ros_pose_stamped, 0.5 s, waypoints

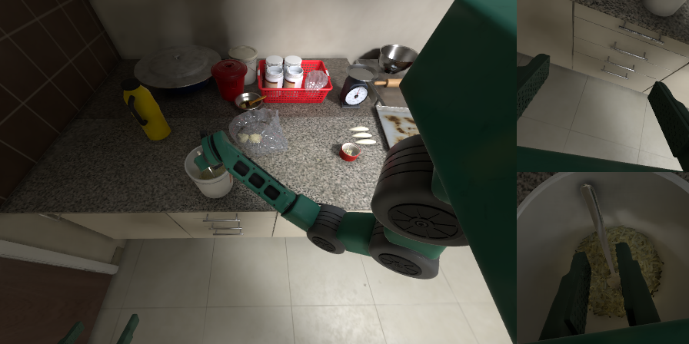R 489 -478 145, 44 -34 -83, -61 -79 0, 26. L 522 35 234, 22 -75 -62, -96 -28 0, 104. Base. Head -80 56. Camera 212 -70 741, 9 -55 -83, -99 -17 0
right_pose: {position: {x: 0.4890, y: -0.4781, z: 0.1448}, orientation: {x: 0.905, y: -0.309, z: 0.278, w: 0.094}}
right_gripper: {position: 0.0263}
left_pose: {position: {x: 0.5222, y: 0.0355, z: 0.2335}, orientation: {x: 0.720, y: -0.541, z: 0.348, w: 0.261}}
left_gripper: {position: 0.1040}
base: {forward: 0.0000, left: 0.0000, turn_left: 0.000}
head: {pan: -1.402, tilt: 0.976}

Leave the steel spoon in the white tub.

right_pose: {position: {x: 0.4589, y: -0.4546, z: 0.2412}, orientation: {x: 0.914, y: -0.312, z: 0.245, w: 0.082}}
right_gripper: {position: 0.0663}
left_pose: {position: {x: 0.5223, y: 0.0356, z: 0.2337}, orientation: {x: 0.720, y: -0.541, z: 0.348, w: 0.261}}
base: {forward: 0.0000, left: -0.0001, turn_left: 0.000}
head: {pan: -1.400, tilt: 0.976}
